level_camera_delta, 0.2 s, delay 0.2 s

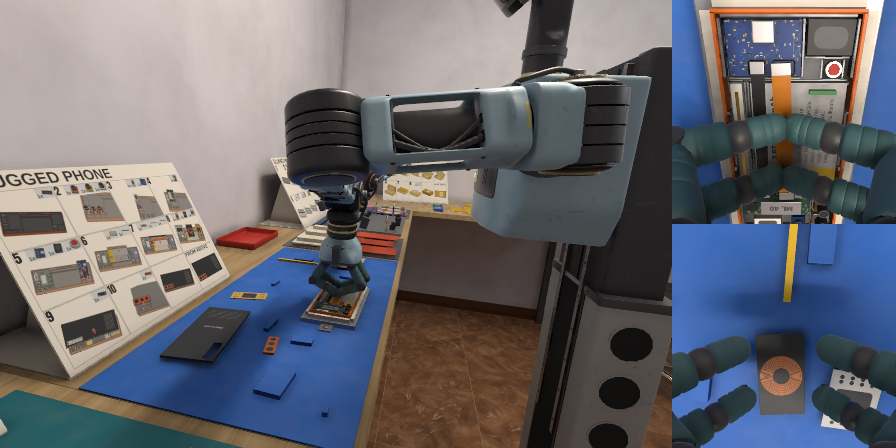R 18 287 961, -26 97 3, 11 0 99, 35, tips 19 -26 110, 19 25 110, -19 26 110, -19 -26 110. L 25 309 726, 2 100 7, 97 0 -24, 0, tips 19 7 107, 19 -5 107, -19 -6 108, -19 6 108. Base. Camera 326, 1 21 98, 100 -6 0

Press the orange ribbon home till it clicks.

R500500500500500500501t500499500i500501500m500500500r500500500 L502496504525500494509t500506502i500493502m500493502r500507502 B500500500
